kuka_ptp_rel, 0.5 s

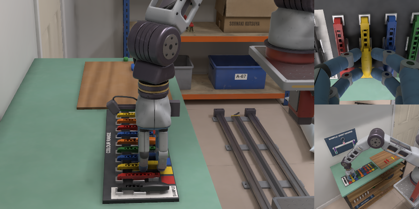R joints -46 55 82 0 44 137, 727 472 30, 0 0 -100, -1 -100 0, 13, tips 19 -15 146, 18 14 146, -18 14 146, -18 -14 146. Torso joints 434. Base. Camera 798 1325 511, -8 -92 -38, -100 8 2

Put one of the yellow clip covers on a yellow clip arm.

PTP_REL {A1 0.00, A2 0.09, A3 -0.05, A4 0.00, A5 -0.03, A6 0.00}
GRIP(18.2)
SET_thumb({thumb_x 0.0, thumb_y -6.2, thumb_z 1.7})
SET_index({index_x 0.0, index_y 8.3, index_z 1.7})
SET_middle({middle_x 0.0, middle_y 7.3, middle_z 1.5})
SET_ring({ring_x 0.0, ring_y -7.2, ring_z 1.5})
